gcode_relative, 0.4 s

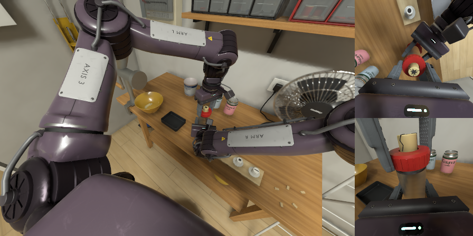R 550 158 106, 88 39 -26, 41 -91 0, 51. L 535 152 188, 0 0 -100, -87 49 0, 59. Base. Camera 123 44 571, 58 37 -73, 54 -84 0

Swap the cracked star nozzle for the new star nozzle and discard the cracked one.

T1 G91 G1 X0.0 Y0.0 Z0.0 A0.0 B0.0 C0.0 S38.2
T2 G91 G1 X0.2 Y0.1 Z0.6 A0.1 B0.0 C47.2 S47.0
